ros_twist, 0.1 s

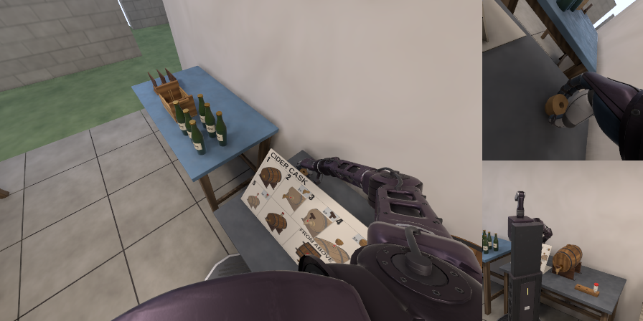R 505 -396 30, 6 -12 -99, 88 47 0, 37, tips 13 13 105, 20 62 105, 5 63 106, -8 34 56, -18 33 50. Base. Camera 123 -15 735, 58 -9 -81, -15 -99 0

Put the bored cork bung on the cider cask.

twist: {linear: {x: 0.000, y: 0.000, z: 0.000}, angular: {x: 0.00, y: 0.00, z: 0.00}}
gripper: {position: 0.022}
thumb: {thumb_x: 0.010, thumb_y: 0.075, thumb_z: -0.019}
index: {index_x: 0.001, index_y: -0.028, index_z: -0.009}
middle: {middle_x: 0.002, middle_y: -0.038, middle_z: -0.019}
ring: {ring_x: 0.001, ring_y: 0.002, ring_z: -0.012}
little: {little_x: -0.006, little_y: -0.002, little_z: -0.020}
cmd_vel: {linear: {x: 0.000, y: 0.000}, angular: {z: 0.00}}
